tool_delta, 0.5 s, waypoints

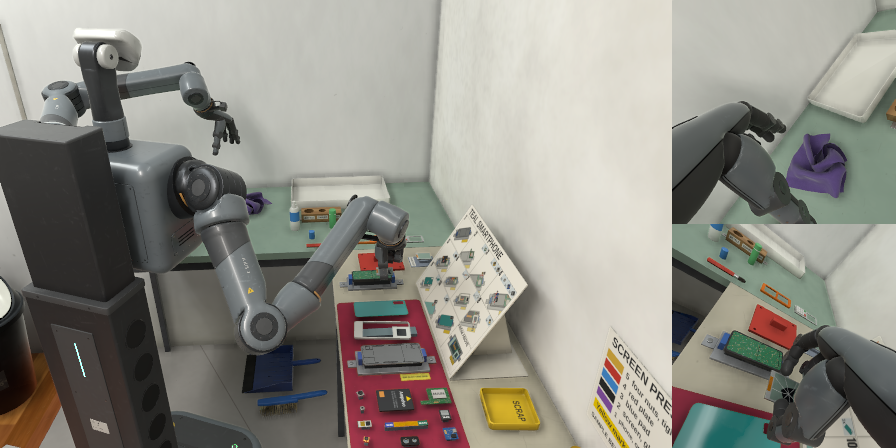R 111 703 1128, -1 100 1, 21 -1 98, 16, tips 17 24 108, 26 67 109, 6 45 64, -13 42 57. L -356 524 1602, 0 100 0, -33 0 -94, 96, tips 17 13 122, 29 -106 123, 6 -107 125, -18 -107 121. Base. Camera 792, -1 45 89, 100 2 0

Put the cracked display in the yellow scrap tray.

R464381499501500518485t501510497i499490496m500500500r500500500 L500500500
